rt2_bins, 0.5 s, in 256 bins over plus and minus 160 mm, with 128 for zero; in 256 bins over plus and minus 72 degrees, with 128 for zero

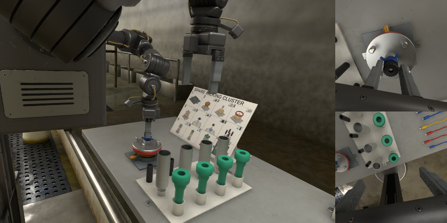R 373 -102 380, 0 0 -100, 0 -100 0, 110. L 377 227 110, 1 0 -100, 32 95 0, 33. Base. Camera 63 -543 460, 44 85 -29, 89 -44 7

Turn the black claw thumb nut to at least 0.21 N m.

0 128 128 128 128 128 128 0 127 128 128 128 128 128 205 128 128 128
